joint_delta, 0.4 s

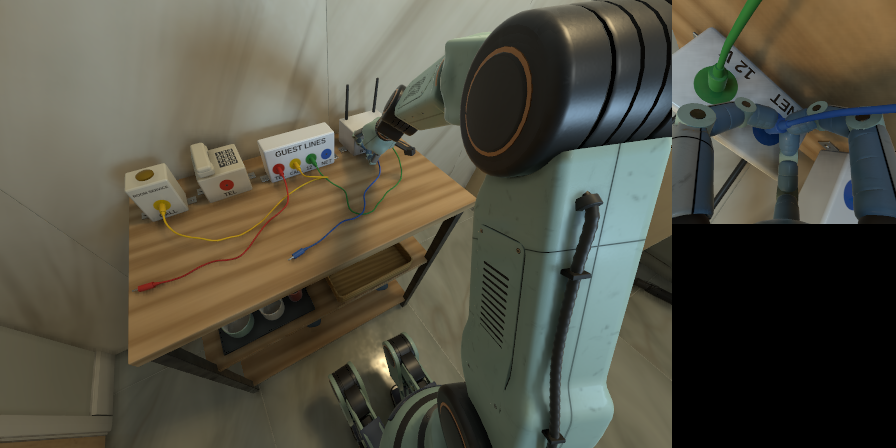R joints 21 12 99 35 18 -150, 624 -193 33, 65 -12 -75, -10 96 -24, 6, tips 0 -14 132, 7 6 130, -5 8 130. Torso joints 22. Base. Camera 90 176 460, 56 -28 -78, -44 -90 0

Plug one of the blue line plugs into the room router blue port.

R496509484483502519494t500512492i488491490m510489489 B500500500
